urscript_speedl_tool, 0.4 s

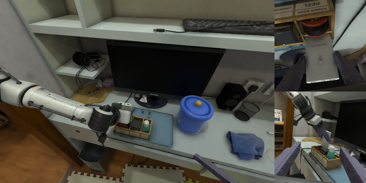R 167 418 93, -72 0 70, 70 0 72, 93. L -66 473 374, 17 71 69, -97 0 24, 67. Base. Head 14 42. Camera 607, 0 67 74, 100 0 0

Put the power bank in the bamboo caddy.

speedl(in_tool([0.000, 0.000, 0.000, 0.00, 0.00, 0.00]), a=5) # right
rq_move(71) # right
speedl(in_tool([0.038, 0.000, 0.039, 0.00, 0.00, 0.00]), a=5) # left
rq_move(140) # left
set_base([0.000, 0.000, 0.000])
set_head([0.00, 0.00])
